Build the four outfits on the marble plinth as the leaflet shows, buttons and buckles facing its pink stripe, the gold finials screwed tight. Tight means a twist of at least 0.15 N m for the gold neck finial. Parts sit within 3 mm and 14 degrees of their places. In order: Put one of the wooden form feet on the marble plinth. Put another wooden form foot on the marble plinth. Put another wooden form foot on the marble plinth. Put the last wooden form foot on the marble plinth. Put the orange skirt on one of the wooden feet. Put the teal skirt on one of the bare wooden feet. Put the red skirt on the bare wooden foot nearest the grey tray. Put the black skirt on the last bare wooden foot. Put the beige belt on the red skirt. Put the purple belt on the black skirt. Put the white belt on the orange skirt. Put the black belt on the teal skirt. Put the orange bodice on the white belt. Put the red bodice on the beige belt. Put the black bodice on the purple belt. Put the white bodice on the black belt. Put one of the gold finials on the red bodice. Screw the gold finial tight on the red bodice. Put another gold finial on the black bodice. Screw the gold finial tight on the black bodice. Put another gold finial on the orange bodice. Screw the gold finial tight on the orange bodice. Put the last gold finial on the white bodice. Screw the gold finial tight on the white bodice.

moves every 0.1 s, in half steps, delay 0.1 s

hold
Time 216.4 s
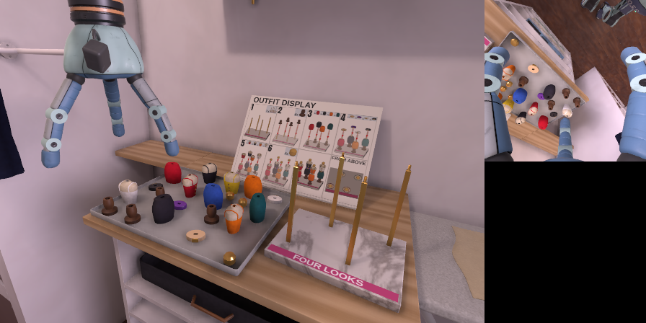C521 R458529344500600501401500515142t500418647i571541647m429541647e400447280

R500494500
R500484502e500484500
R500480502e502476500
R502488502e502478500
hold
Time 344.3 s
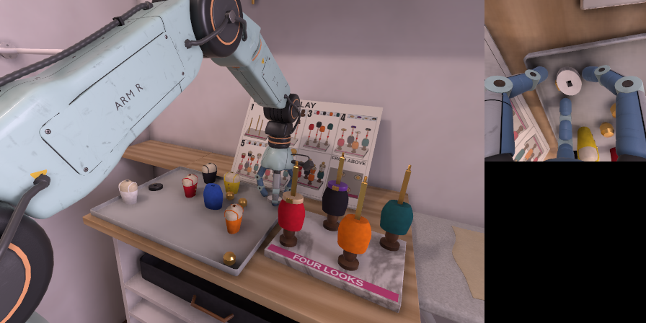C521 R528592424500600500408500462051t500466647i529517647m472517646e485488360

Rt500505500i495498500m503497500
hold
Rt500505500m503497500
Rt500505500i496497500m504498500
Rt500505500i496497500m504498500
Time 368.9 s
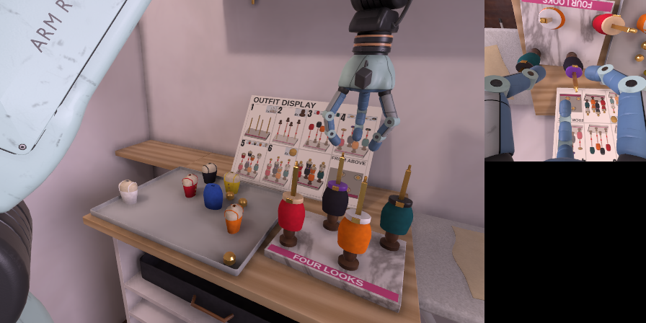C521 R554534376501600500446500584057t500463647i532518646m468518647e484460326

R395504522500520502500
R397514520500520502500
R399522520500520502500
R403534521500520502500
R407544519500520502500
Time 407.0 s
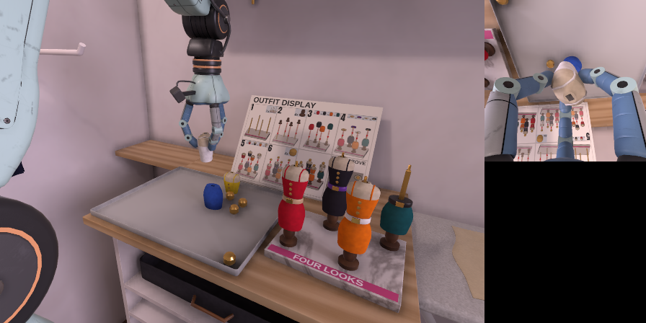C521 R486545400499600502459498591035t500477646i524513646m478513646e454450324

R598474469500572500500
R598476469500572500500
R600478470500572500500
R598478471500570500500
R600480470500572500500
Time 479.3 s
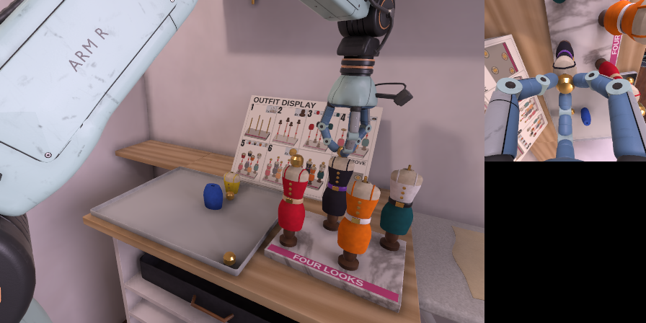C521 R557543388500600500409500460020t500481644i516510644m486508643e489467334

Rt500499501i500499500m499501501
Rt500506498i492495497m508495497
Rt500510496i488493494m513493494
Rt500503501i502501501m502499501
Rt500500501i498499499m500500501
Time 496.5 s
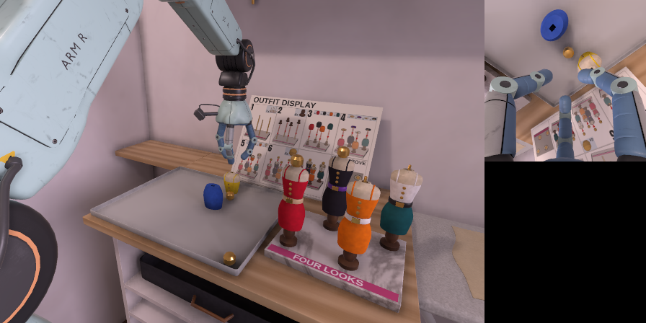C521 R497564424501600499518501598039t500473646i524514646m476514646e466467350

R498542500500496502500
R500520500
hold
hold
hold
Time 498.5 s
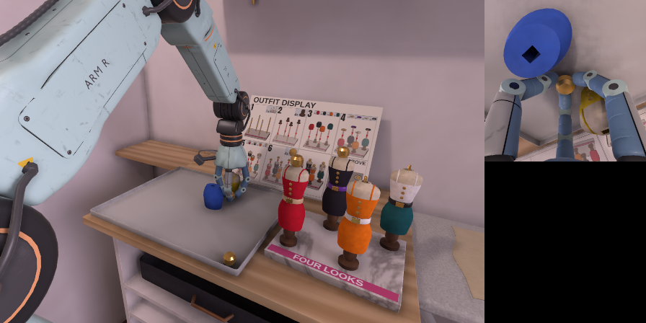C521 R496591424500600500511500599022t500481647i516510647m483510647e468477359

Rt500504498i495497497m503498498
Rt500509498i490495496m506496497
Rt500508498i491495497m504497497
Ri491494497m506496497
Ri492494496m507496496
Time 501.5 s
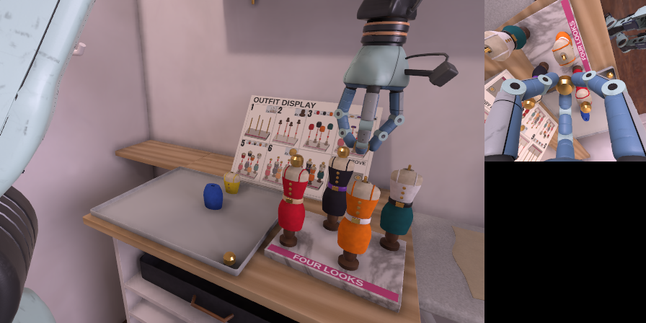C521 R554533358500600500400500490020t500482647i515509647m484509646e477453318

R508536492t500507497i492494496m506496497
R500522500500500498500
Ri492494496
hold
hold
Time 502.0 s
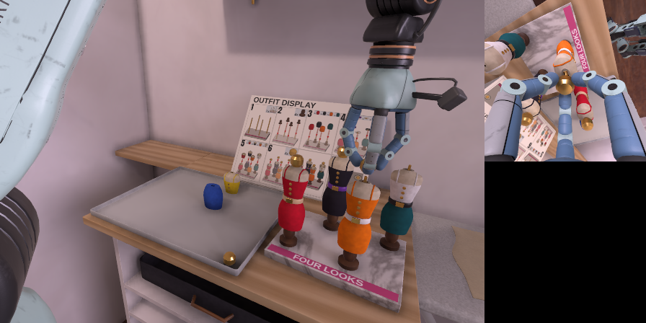C521 R556539356500600500401500488020t500482647i515509647m484509646e480455318

hold
hold
hold
R500502500
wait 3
R500502498
R498506498
R498508498
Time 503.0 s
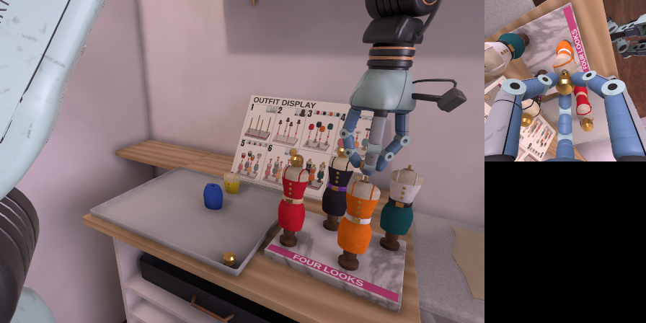C521 R555540356500600500401500488020t500482647i515509647m484509646e480455318

R500508500
R500508500
R500510500
R500510500
R500510500
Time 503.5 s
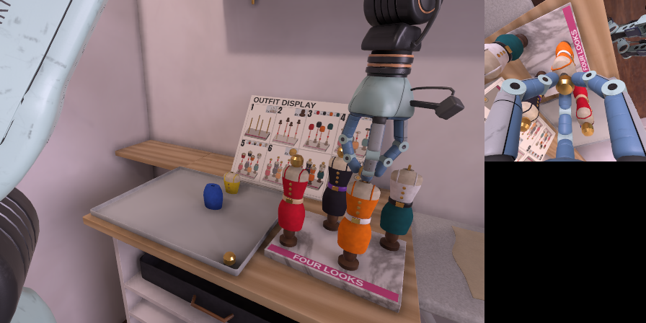C521 R555542356500600500401500488020t500482647i515509647m484509646e480455318

R500508500
hold
Rt500508497i491493495m507495497
R500500500t500509496i489492494m508494496
hold
Ri490492494
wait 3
R500500502500546500500
R498500502500590500500t500510496i489492494m510494495
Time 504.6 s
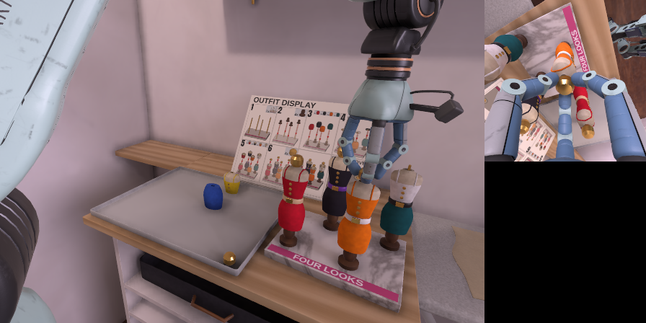C521 R555543356501600500401501488020t500482646i515509647m484509646e480455318

R498500502500606500500i487492493m510493495
R498500502500606500500t500512494i485492492m511492494
R498500502500608500500t500514494i484491491m513491493
R498500502500610500500t500514493i483491490
R498500504500608500500i484491491
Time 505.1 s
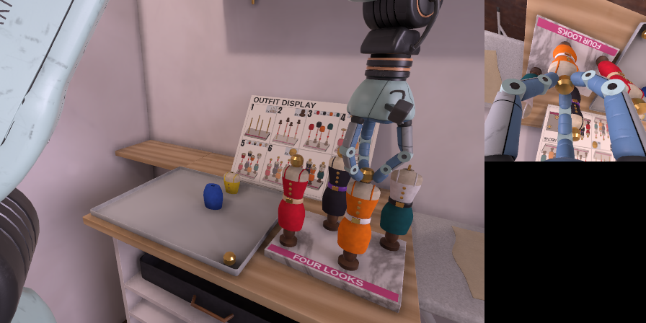C521 R555543356500600500432500574019t500482647i515508646m485508646e480455318

R500500504500608500500
R500500504500608500500
R500500504500608500500
R500500504500608500500
R500500504500610500500
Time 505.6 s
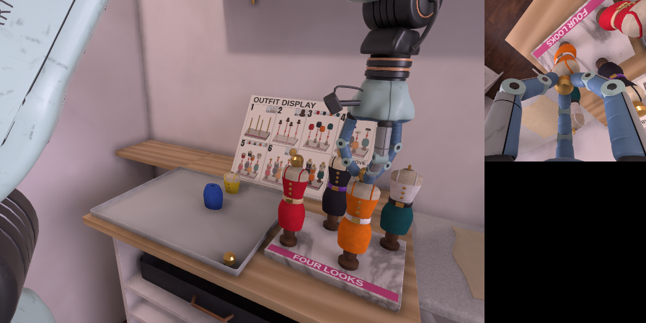C521 R555543356500600500527500596019t500481647i514508646m484508646e481455318

R500500504500608500500
R502500504500606500500
R502500504500608500500i486490492m515492492
R502500502500608498500
R502500502500608498500
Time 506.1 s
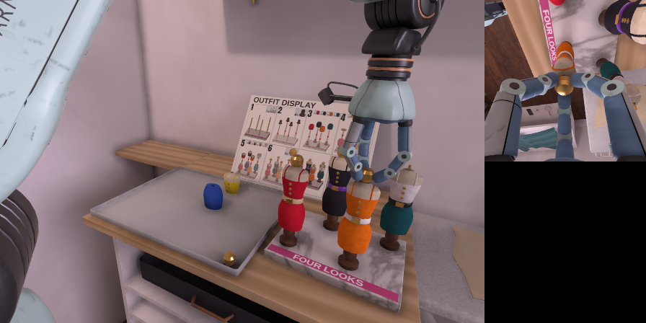C521 R556543356500600500596501526019t500482646i514508646m483508646e481455319

R502500502500608498500
R502500502500608500500
R502500502500610500500
R502500502500608498500
R502500502500608498500
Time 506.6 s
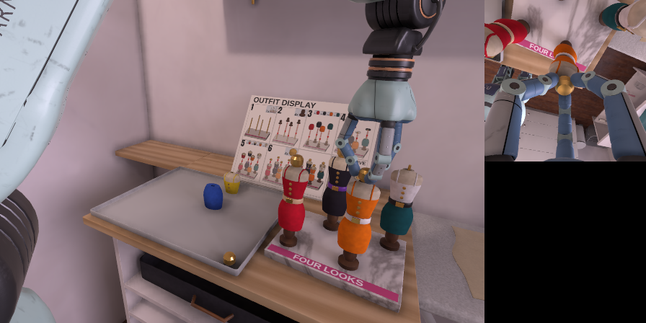C521 R556543356499600500573500431019t500482646i514508646m484509646e481455319

R502500502500608498500
R502500502498608500500
R500500502498608500500
R500500500500606498500
R500500500500608498500
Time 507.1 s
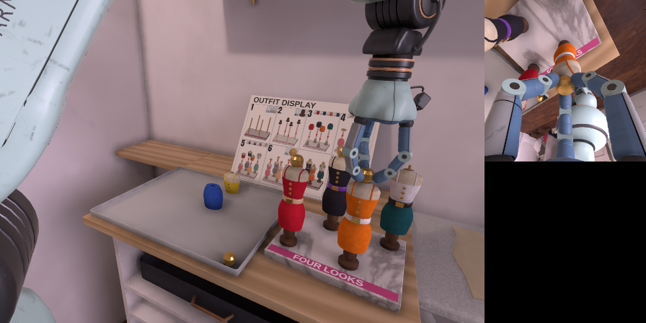C521 R556543356499600500479499402019t500483646i515509647m484509646e481455319

R500500500500602500500
R500500500500564500500
R500500500500522500500
Rt500511495i487491492m512491493
Rt500509496i490492494m509493495
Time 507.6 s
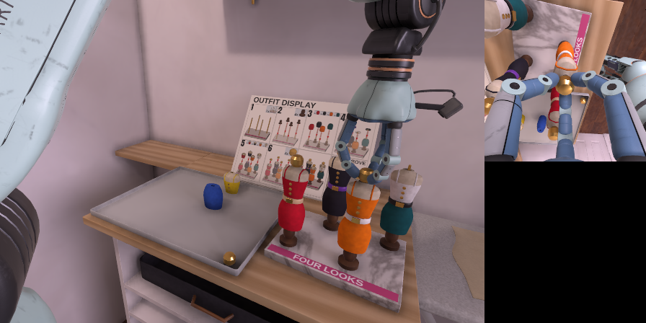C521 R556543356500600500422500438019t500482646i515508647m484509646e481455318

Rt500507497i492494496m507494496
Rt500503499i497498499m503498499
Rt500499500i501500500m499501500
Rt500497500i502501500m498502500
Rt500496500i503502500m496502500
hold
Ri504502500m498501500
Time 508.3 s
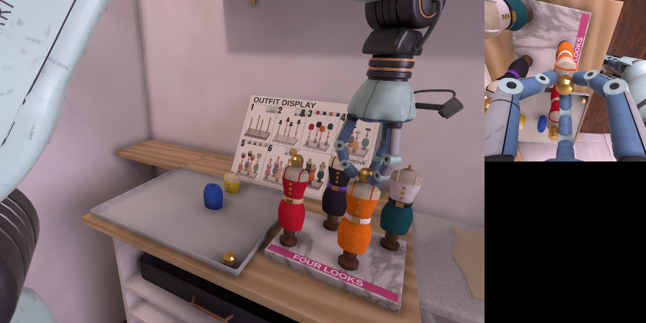C521 R556543356500600500422500438027t500478646i518510647m481511646e481455318

hold
R500500500500492500500t500497500i504502500m498501500
R500500502500454500500
R500500502500412500500m498501500
R500500500500392500500
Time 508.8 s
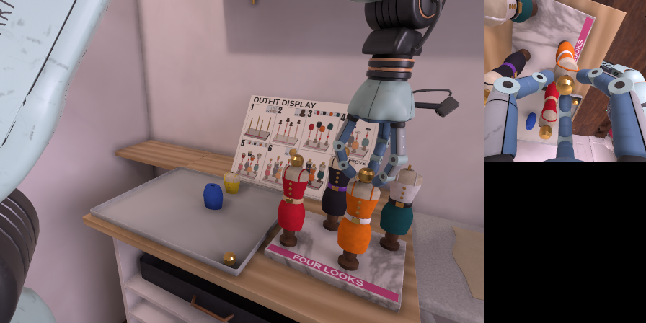C521 R556543356500600500438500421034t500475647i522513647m479512646e481455318

R502500500500390500500
R502500500500392500500
R500500500502390502500
R500500500502390502500
R502500500500388500500
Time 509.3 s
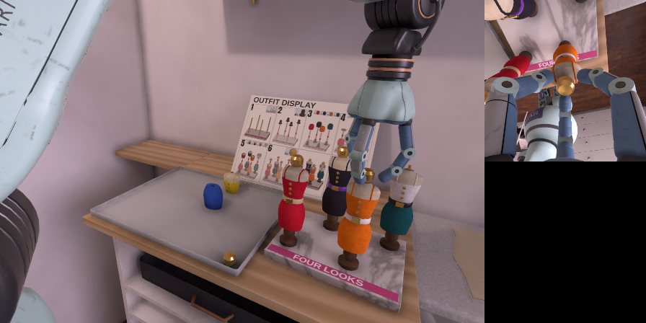C521 R556543356500600500536500407036t500474647i523513647m478513646e481455318

R502500500500390500500
R500500500500390502500
R500500500502390502500
R500500502502390500500
R500500502500392500500
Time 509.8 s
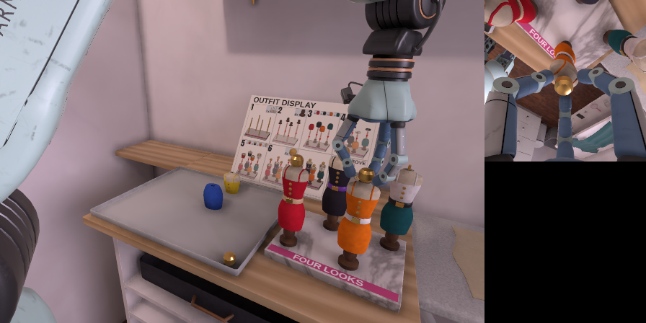C521 R556543356500600500599500485036t500474647i523513647m478513646e481455319

R500500502500392500500
R500500500500390502500
R500500500500388502500
R500500500500390500500
R498500502502392500500
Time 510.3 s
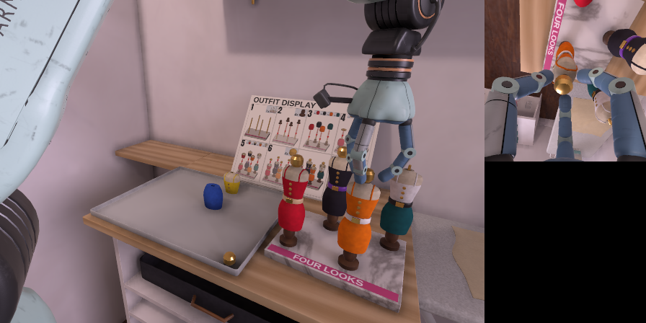C521 R556543356500600500563500578036t500474647i523513647m478513646e481455319

R498500500502390502500
R500500500500390502500
R500500500500390500500
R498500500500390500500
R498500500500390500500
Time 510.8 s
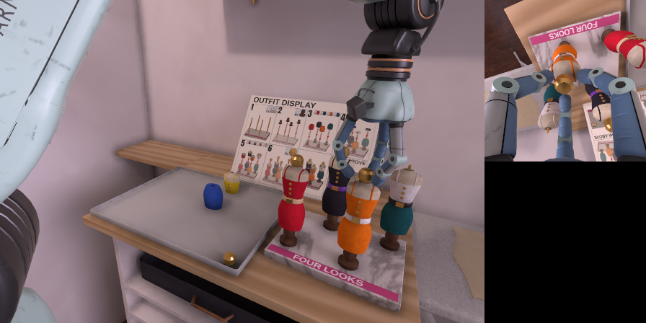C521 R556543357500600500465500594036t500474647i523513647m478513646e481455319

R498500500500390500500t500501500i498499499
R500500498500390500500t500504498i493497497m505497498
R500500498500390502500t500501500i499500500m501500500
R500500498500392502500t500504499i495497498m505497498
R500500500502398500500t500507498i491495497m509495497
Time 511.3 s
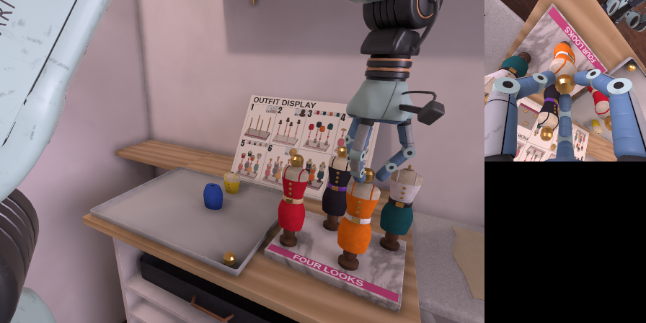C521 R555543356500600499402500517030t500476646i519511646m480512646e481455319

R500500500502436500500t500499501i501501501m499501501
R500500500500478500500i504502502m496502502
Rt500495502i505502502m494503503
Rt500504501i497498501m502499501
Rt500505500i496497500m504498500
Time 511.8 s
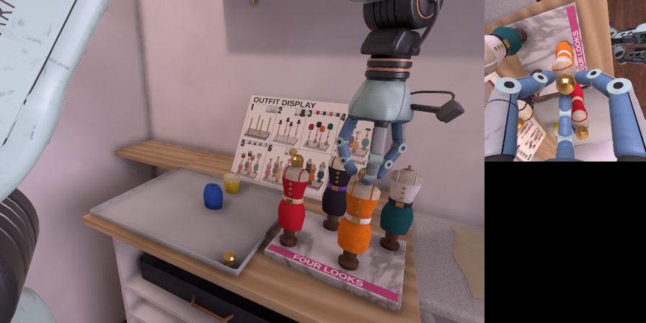C521 R555543356500600500402500478032t500476647i520512647m479512647e481455318

Rt500506499i495497499m505497499
Rt500506499m505497499
Rt500501499i499499499m504498500
Rt500502499i498498499m501500500
Rt500506497i491494496m506496496
Rt500511495i485491493m512493493
Rt500513495i484491492m513492493
Rt500512495m513493493
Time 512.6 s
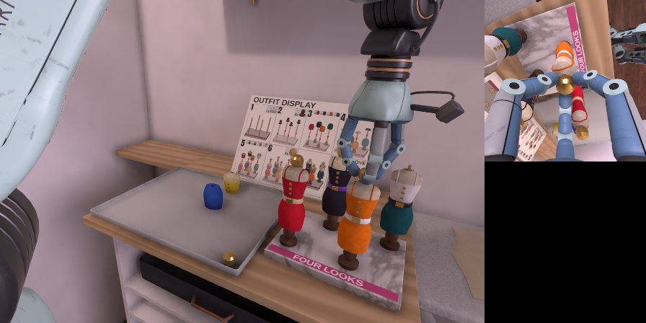C521 R555543356500600500402500478020t500482647i516509647m485508646e481455318

hold
Rt500512494m514492492
Ri485491491
R500500500500508500500i484490491
R498500500500546500500t500513494m515491492
R498498502500588500500
R500498502500606500500
R500500502500608500500
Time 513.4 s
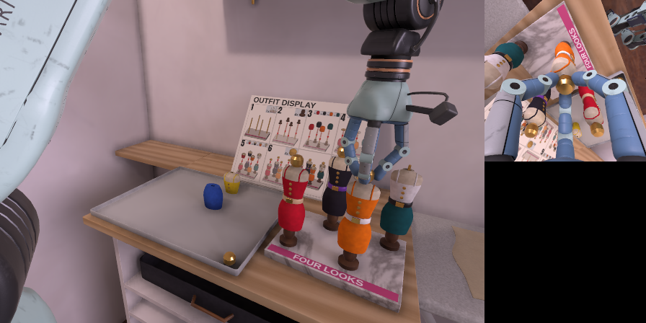C521 R555543356500600500401500513019t500482646i516509647m486508646e481455318

R500500502498612500500
R500500502498610500500
R500500502500610498500i483492491m514492492
R500498502500610498500
R500498502500610500500
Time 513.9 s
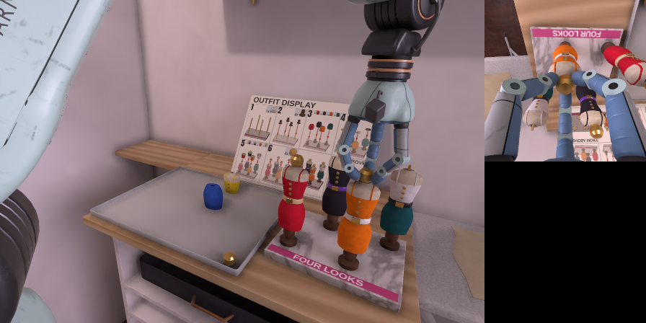C521 R556544356500600500461500592019t500482647i517508647m486508646e481455319

R500500502500610500500
R500500502500610500500
R500498504500610500500
R500500504500610500500
R500500504498610498500
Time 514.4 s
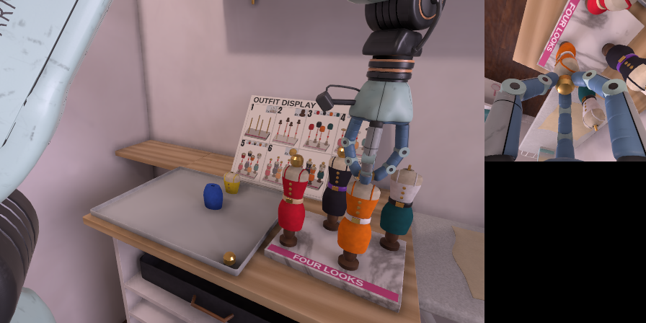C521 R556544356500600500559500580019t500482647i516508646m485508646e481455319

R502498502498610498500
R502498502500610500500
R502500502500610498500
R502500502500610498500
R502498502500610498500
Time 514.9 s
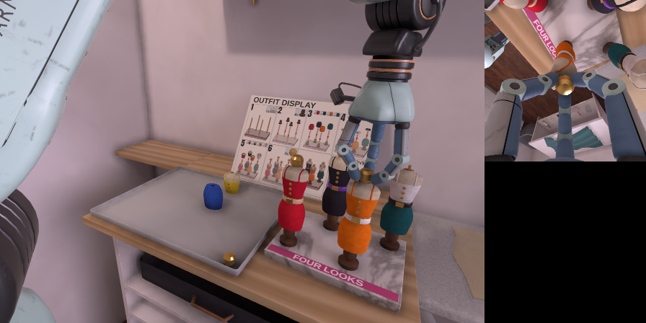C521 R556544356500600499599500489019t500482647i515509646m485508646e481455319

R502498502500610498500
R502500502500610498500
R502500502500610500500
R502498500500610500500
R500498500498610498500
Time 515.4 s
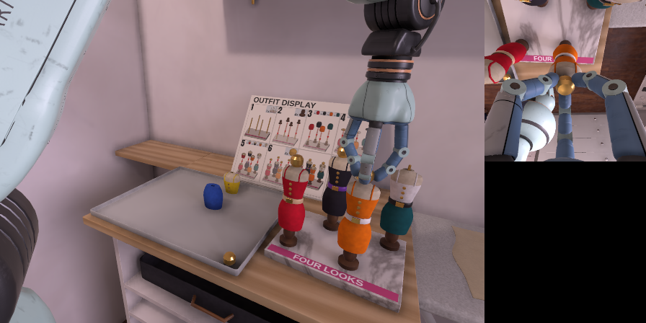C521 R555544356500600500541500409019t500482646i515509646m485508646e481455318

R500500502498608498500
R500500500500610498500
R500498500500612500500m515490491
R500498500500602500500
R500500500498564500500
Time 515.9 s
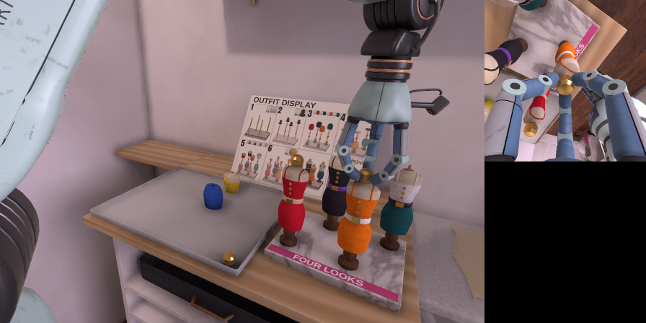C521 R555544356500600500442500419019t500482646i516509646m485508646e481455318

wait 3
Rt500507497i492495496m508495496
Rt500501500i499500500m501500500
Rt500498500i502501500m498501500
Rt500496500i503502500m496502500
R500500500t500496499i503502499
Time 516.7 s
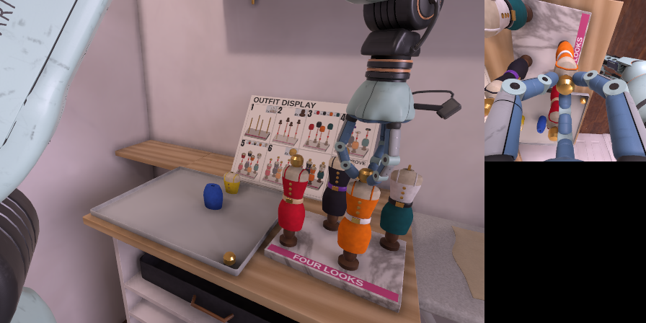C521 R555544356500600500422500438022t500481647i517510647m484509647e481455319

hold
Rt500498500i502501500m498501500
Rm499501500
R500500500500476500500t500497500i503501500m497502500
R500500500502432500500
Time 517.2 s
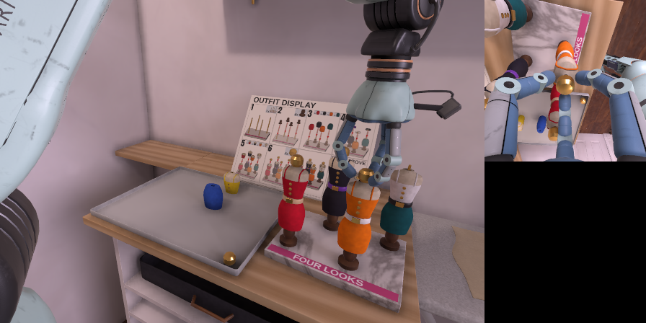C521 R555544356500600500423499436031t500476646i520512646m480511646e481455319

R500500500502400500500t500498500i502501500
R500500498500392500500
R502500498500390500500
R502498500500390502500m500501500
R502498500500390502500
